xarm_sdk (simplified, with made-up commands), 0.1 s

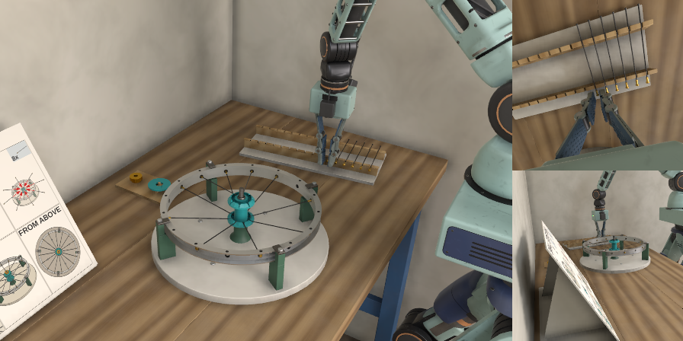R 454 -213 43, 0 0 -100, -99 -15 0, 12. Base. Camera -19 967 752, 42 -75 -51, -86 -51 3
arm.set_servo_cartesian([453.5, -213.3, 43.4, 179.9, 0.0, -81.4])
arm.set_gripper_position(74)
base.move(0.0, 0.0, 0.0)

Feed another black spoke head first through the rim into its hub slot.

arm.set_servo_cartesian([453.5, -213.3, 43.3, 179.9, 0.0, -81.4])
arm.set_gripper_position(77)
base.move(0.1, 0.0, 0.0)
